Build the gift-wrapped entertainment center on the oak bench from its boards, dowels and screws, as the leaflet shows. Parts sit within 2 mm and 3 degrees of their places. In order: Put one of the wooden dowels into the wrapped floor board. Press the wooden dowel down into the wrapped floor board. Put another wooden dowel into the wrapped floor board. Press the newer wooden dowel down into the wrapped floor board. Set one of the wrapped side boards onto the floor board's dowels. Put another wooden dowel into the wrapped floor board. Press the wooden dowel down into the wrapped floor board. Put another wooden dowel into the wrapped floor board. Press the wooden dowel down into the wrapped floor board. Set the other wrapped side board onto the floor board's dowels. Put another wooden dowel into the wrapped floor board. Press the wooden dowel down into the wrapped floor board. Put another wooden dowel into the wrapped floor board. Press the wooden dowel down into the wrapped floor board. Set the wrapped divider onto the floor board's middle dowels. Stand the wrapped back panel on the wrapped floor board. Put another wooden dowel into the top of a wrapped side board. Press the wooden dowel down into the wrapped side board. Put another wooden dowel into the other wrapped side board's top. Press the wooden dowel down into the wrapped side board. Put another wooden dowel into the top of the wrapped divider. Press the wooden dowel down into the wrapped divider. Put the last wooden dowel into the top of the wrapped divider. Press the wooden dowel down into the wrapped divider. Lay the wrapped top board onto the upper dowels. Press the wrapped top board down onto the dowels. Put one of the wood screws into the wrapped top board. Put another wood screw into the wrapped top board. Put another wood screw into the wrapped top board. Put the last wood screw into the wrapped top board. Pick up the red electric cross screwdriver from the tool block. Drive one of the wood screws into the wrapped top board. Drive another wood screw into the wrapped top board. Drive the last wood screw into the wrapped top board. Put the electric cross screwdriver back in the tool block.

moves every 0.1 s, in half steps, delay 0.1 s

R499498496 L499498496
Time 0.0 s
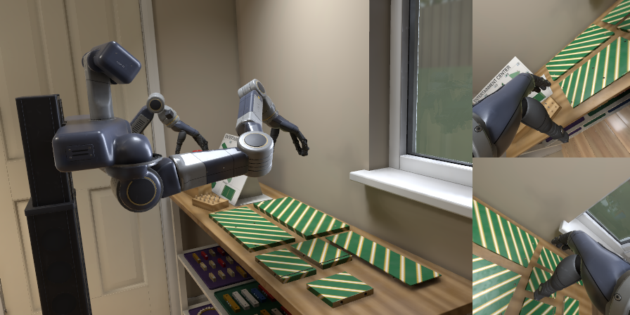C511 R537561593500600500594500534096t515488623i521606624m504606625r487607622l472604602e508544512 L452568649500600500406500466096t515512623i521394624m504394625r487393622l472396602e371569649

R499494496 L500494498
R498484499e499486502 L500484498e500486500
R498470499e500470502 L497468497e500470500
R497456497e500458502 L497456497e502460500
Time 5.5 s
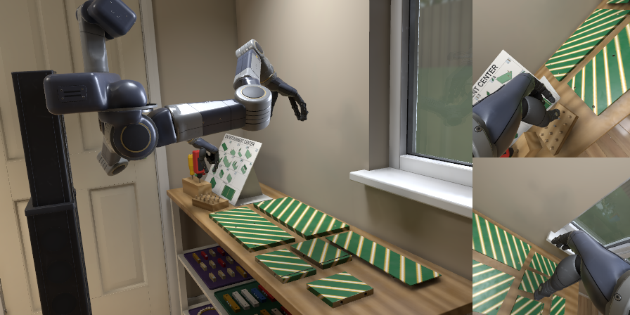C511 R537532593500600500594500534096t515488623i521606624m504606625r487607622l472604602e508515512 L468591677500600501402500481006t515468625i516438625m506456575r490460566l479461560e379568639

L510548524502504500500
L510550524500506500500e515504505
L509550522500506498500e515502505
L509550520500506498500
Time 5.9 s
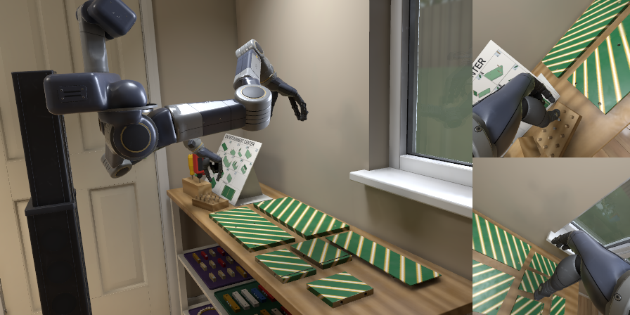C511 R537532593500600500594500534096t515488623i521606624m504606625r487607622l472604602e508515512 L470603683499600500401500485006t515469624i516438626m506456575r490460566l479461560e382570639

L509550519500508500500
L506552517502510500500
L505552513502510500500
L501538506500506500500
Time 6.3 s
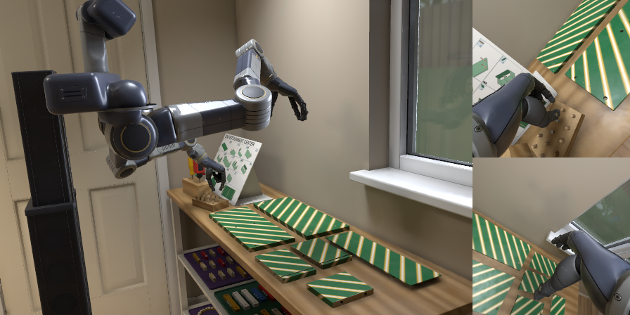C511 R537532593500600500594500534096t515488623i521606624m504606625r487607622l472604602e508515512 L472614688500600500400500491007t515469624i516438626m506456575r490460566l479461560e387571640

L500520500
L497508497
hold
hold
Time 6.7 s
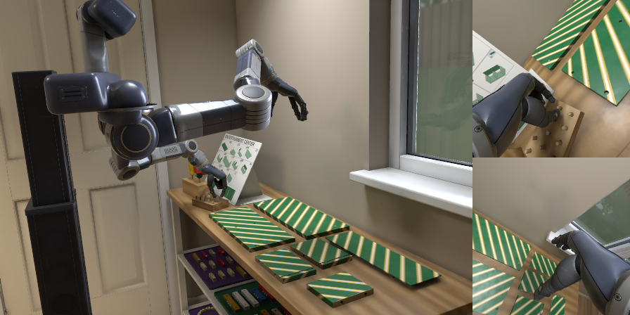C511 R537532593500600500594500534096t515488623i521606624m504606625r487607622l472604602e508515512 L473621689500600500400500494007t515469624i516438626m506456575r490460566l479461560e389572639

hold
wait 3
L499494496
hold
hold
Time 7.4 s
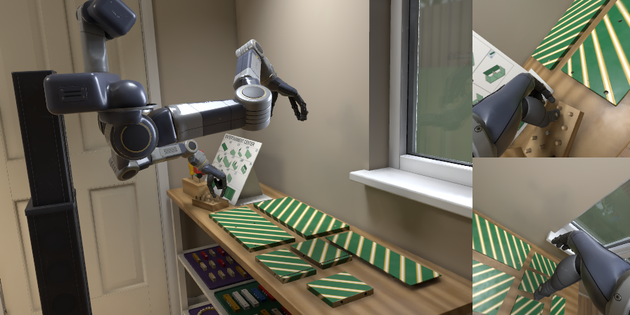C511 R537532593500600500594500534096t515488623i521606624m504606625r487607622l472604602e508515512 L473620689500600500400500494007t515469624i516438626m506456575r490460566l479461560e388572639

L498498499
hold
L498506499
L497522497
L499528496
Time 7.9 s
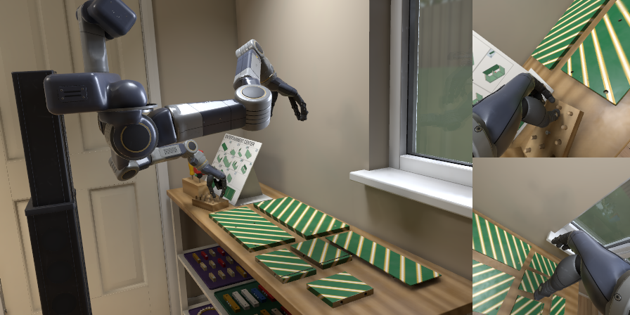C511 R537532593500600500594500534096t515488623i521606624m504606625r487607622l472604602e508515512 L472622689500600500400500494007t515469624i516438626m506456575r490460566l479461560e388573639

L500520498
L500510498
hold
hold
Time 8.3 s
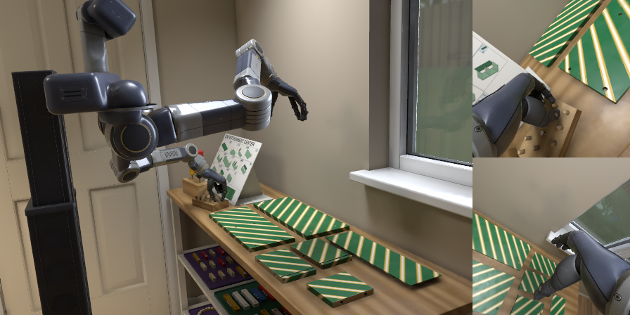C511 R537532593500600500594500534096t515488623i521606624m504606625r487607622l472604602e508515512 L472625689500600500400500494006t515469624i516438625m506456575r490460566l479461560e389574638

hold
hold
hold
Li499498500
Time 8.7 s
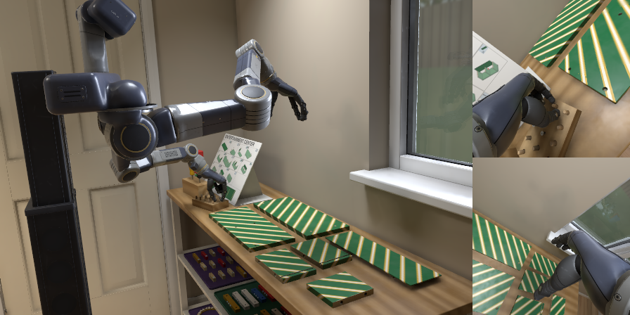C511 R537532593500600500594500534096t515488623i521606624m504606625r487607622l472604602e508515512 L472625689500600500400500494006t515469624i516438625m506456575r490460566l479461560e389574638

hold
hold
hold
hold
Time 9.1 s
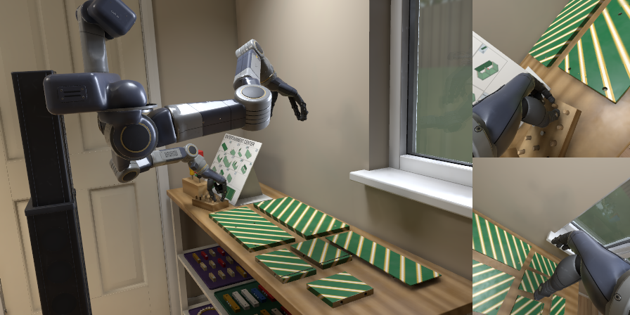C511 R537532593500600500594500534096t515488623i521606624m504606625r487607622l472604602e508515512 L472625689500600500400500494007t515469624i515438625m506456575r490460566l479461560e389574638

hold
Lt500497500i500502500
Lt500495500i500504500
hold
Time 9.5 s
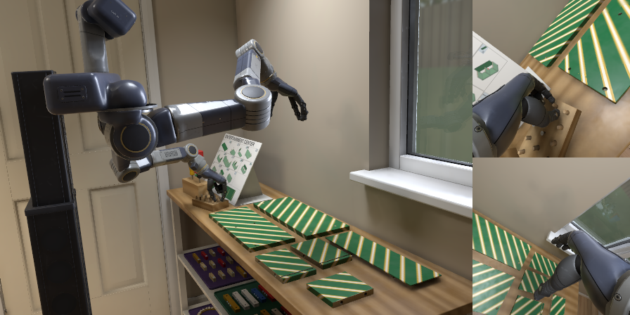C511 R537532593500600500594500534096t515488623i521606624m504606625r487607622l472604602e508515512 L472625689500600500400500494006t515468625i515438625m506456575r490460566l479461560e389574638

L499502496t500494500i501505500
Lt500494499i501504500
Lt500493499i501505500
Li500502500
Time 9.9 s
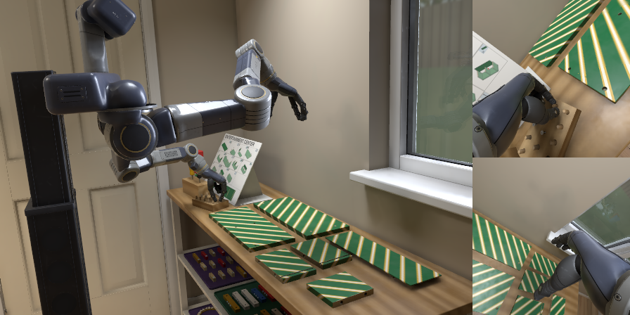C511 R537532593500600500594500534096t515488623i521606624m504606625r487607622l472604602e508515512 L472625689500600500400500494000t515464625i516443626m506456575r490460566l479461560e389574638

Li500504498m500500499l500500499
Lt501490497i501508497m500500497r500500497l500500498
Lt502487496i502511496l501500497
Lm500500497r500500497
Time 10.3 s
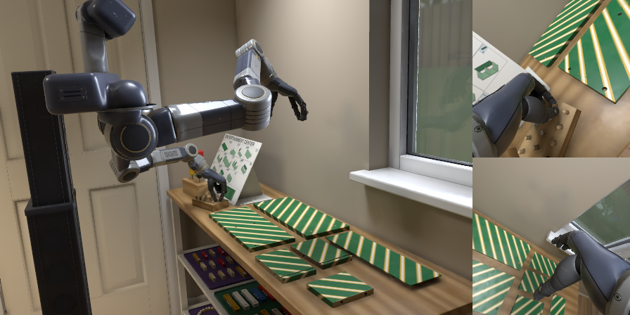C511 R537532593500600500594500534096t515488623i521606624m504606625r487607622l472604602e508515512 L472625689500600500400500494000t515463625i516444625m506456573r490460564l478461558e389574638

Li502511496m500500497r500500497l501499497
Lm500500497r500500497
Lm500500497r500500497l500499498
Lm500500497r500499497l500500498
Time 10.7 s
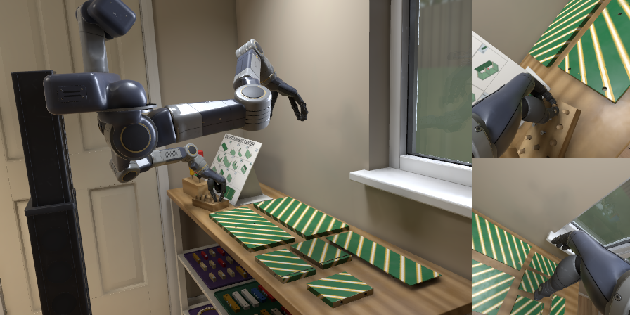C511 R537532593500600500594500534096t515488623i521606624m504606625r487607622l472604602e508515512 L472625689500600500400500494000t515463625i517445625m506456569r490460561l479460555e389574638

hold
Lm500500497r500499497l500499498
hold
Lm500500497r500499498l500499498
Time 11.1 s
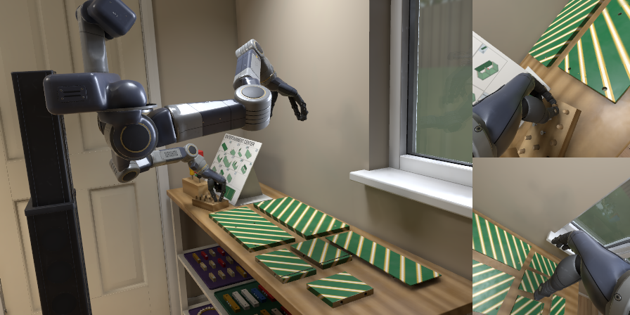C511 R537532593500600500594500534096t515488623i521606624m504606625r487607622l472604602e508515512 L472625689500600500400500494000t515463625i517445625m506456566r490459558l478459553e389574638

hold
hold
L499496496m500499499r499498499
L499490496
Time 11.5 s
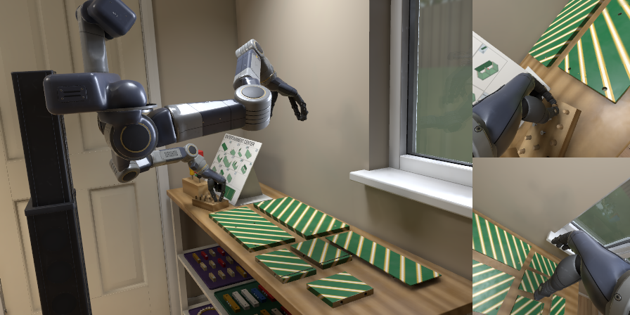C511 R537532593500600500594500534096t515488623i521606624m504606625r487607622l472604602e508515512 L472625689500600500400500494000t515463625i517445625m506456564r490458556l478459551e389574638

L500476498e494488510
L500464498
L514454482
L542442461
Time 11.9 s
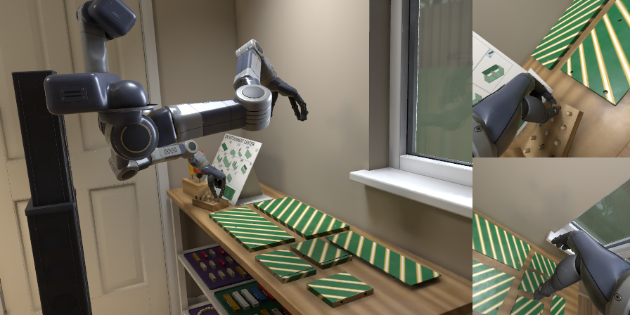C511 R537532593500600500594500534096t515488623i521606624m504606625r487607622l472604602e508515512 L473620688500600500400500494000t515462625i517445625m506455563r490457556l478459551e388572639

L568452447500502500500
L582476446
L583506450e550496511
L580532454e550502504
